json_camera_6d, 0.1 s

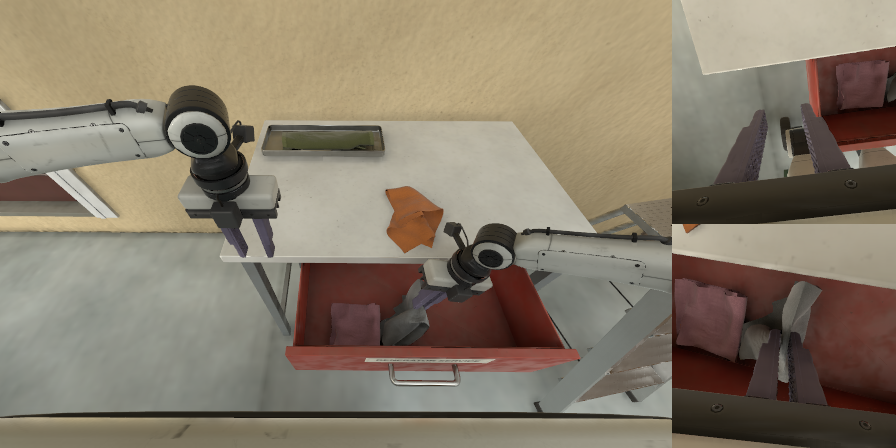R 208 194 629, -23 61 76, 97 14 17, 10. L -151 48 490, 0 62 78, 100 0 -1, 41. Base. Head 0 52. Camera 1327, 0 -62 -79
{"right": {"position": [0.208, 0.194, 0.629], "rotation": [0.005, -0.783, 0.622, 0.974, 0.145, 0.174], "gripper": 0.010}, "left": {"position": [-0.151, 0.048, 0.490], "rotation": [0.006, -0.785, 0.620, 1.000, 0.002, -0.006], "gripper": 0.041}, "base": [0.000, 0.000, 0.000], "head": [0.002, 0.907]}

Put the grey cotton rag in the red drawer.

{"right": {"position": [0.219, 0.200, 0.637], "rotation": [0.009, -0.786, 0.619, 0.974, 0.147, 0.172], "gripper": 0.006}, "left": {"position": [-0.151, 0.048, 0.490], "rotation": [0.006, -0.784, 0.620, 1.000, 0.002, -0.006], "gripper": 0.041}, "base": [0.000, 0.000, 0.000], "head": [0.002, 0.908]}
